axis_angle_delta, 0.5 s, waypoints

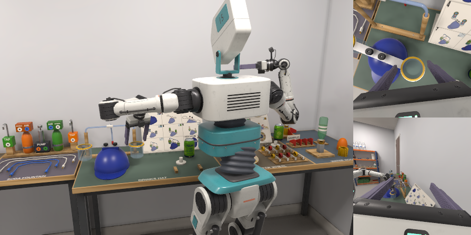R 350 -234 552, 58 81 -7, 81 -58 -8, 128. L 471 349 151, 33 7 -94, 22 -98 0, 104. Base. Camera -1049 713 693, 89 -37 -26, -38 -92 -1

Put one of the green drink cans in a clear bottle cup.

right position: 0.0 0.0 0.1
left position: -0.5 -6.2 4.0; rotation: 0.10 -0.29 -0.95 7.6; gripper: 8.8
base: 0.0 0.0 0.0
